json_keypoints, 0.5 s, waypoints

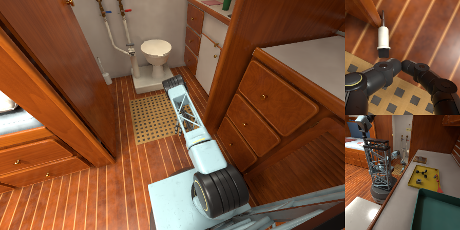R 680 -189 139, -43 -18 -88, -39 92 0, 0, tips 0 -13 175, 30 111 168, 0 7 178, -30 111 168. Base. Camera 13 179 1234, 60 -20 -77, -32 -95 0
{"arm": {"points": [731.4, -167.1, 245.1, 683.6, -198.4, 139.1, 675.8, -179.9, 139.0], "thumb": [0.0, -13.4, 175.3], "index": [30.3, 110.5, 167.7], "middle": [0.0, 6.7, 177.9], "ring": [-30.3, 110.5, 167.7]}, "base": [0.0, 0.0, 0.000]}

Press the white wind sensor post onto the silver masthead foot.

{"arm": {"points": [726.8, -188.2, 220.9, 686.3, -235.6, 115.0, 664.8, -186.7, 114.8], "thumb": [0.0, -34.7, 176.2], "index": [30.3, 122.6, 158.6], "middle": [0.0, 30.9, 178.7], "ring": [-30.3, 122.6, 158.6]}, "base": [0.1, 0.0, 0.000]}
